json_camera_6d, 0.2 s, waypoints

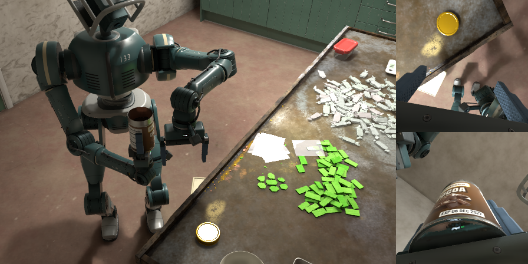R -182 -12 1207, 1 -78 -63, -1 -63 78, 76. L -42 82 1150, -3 81 59, -99 7 -15, 110. Camera 1060, 2 -78 -63
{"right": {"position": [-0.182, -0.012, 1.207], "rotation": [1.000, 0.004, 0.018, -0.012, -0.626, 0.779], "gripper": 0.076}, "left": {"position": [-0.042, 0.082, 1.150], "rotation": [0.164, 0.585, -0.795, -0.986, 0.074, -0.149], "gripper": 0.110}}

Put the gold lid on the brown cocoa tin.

{"right": {"position": [-0.182, -0.013, 1.206], "rotation": [1.000, 0.003, 0.018, -0.012, -0.626, 0.780], "gripper": 0.066}, "left": {"position": [-0.026, 0.129, 1.172], "rotation": [0.190, 0.572, -0.798, -0.981, 0.089, -0.170], "gripper": 0.110}}
